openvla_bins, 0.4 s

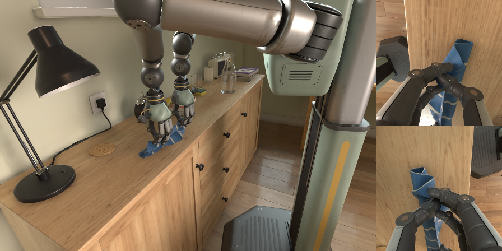R -20 -15 938, 4 90 43, 86 19 -47, 0, tips 0 -6 144, 23 -9 141, 0 10 148, -23 -3 144. L -102 52 812, 6 91 42, -86 -17 48, 0, tips 0 6 143, 23 12 140, 0 -10 148, -23 4 144. Base. Camera 667, -6 -90 -43

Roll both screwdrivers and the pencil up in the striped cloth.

129 129 129 128 128 128 0 128 128 128 128 128 128 128 128 128 128 128 128 129 130 128 128 128 128 0 128 128 128 128 128 128 128 128 128 128 128 128 128 128 128
